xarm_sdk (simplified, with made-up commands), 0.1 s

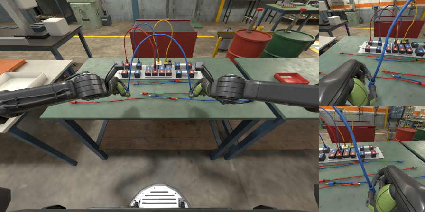R 508 -144 150, 25 47 -84, 88 -47 0, 3, tips 18 34 107, 19 58 108, 7 45 62, -10 44 56, -22 41 51. L 511 144 154, 26 -47 -84, -88 -47 -1, 3, tips 18 -34 107, 18 -58 108, 7 -46 62, -10 -44 55, -22 -42 51. Base. Head 0 49. Camera 101 0 526, 66 0 -75, 0 -100 0
right.set_servo_cartesian([507.8, -143.8, 150.2, -179.9, -32.6, 61.7])
right.set_gripper_position(26)
right.move_thumb(17.8, 33.9, 106.6)
right.move_index(19.2, 58.4, 108.1)
right.move_middle(6.7, 45.4, 62.3)
right.move_ring(-9.8, 43.6, 55.7)
right.move_little(-21.6, 41.5, 50.8)
left.set_servo_cartesian([510.5, 144.1, 153.9, -179.5, -32.8, -62.0])
left.set_gripper_position(30)
left.move_thumb(17.6, -33.6, 106.8)
left.move_index(18.4, -58.4, 107.8)
left.move_middle(6.7, -45.7, 62.2)
left.move_ring(-9.8, -43.7, 55.0)
left.move_little(-22.3, -42.4, 50.8)
base.move(0.0, 0.0, 0.0)
head.move(0.1, 48.7)

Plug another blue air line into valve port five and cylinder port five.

right.set_servo_cartesian([505.5, -145.3, 151.2, -180.0, -32.7, 61.8])
right.set_gripper_position(0)
right.move_thumb(18.8, 44.9, 100.6)
right.move_index(20.7, 47.9, 102.2)
right.move_middle(6.7, 45.5, 62.4)
right.move_ring(-9.9, 43.7, 55.5)
right.move_little(-21.6, 41.8, 50.6)
left.set_servo_cartesian([508.2, 142.7, 155.3, -179.3, -32.8, -62.1])
left.set_gripper_position(0)
left.move_thumb(18.8, -46.2, 99.5)
left.move_index(20.5, -47.8, 102.1)
left.move_middle(6.7, -45.8, 61.4)
left.move_ring(-9.9, -43.2, 55.1)
left.move_little(-21.5, -42.0, 50.2)
base.move(10.2, 4.5, 0.0)
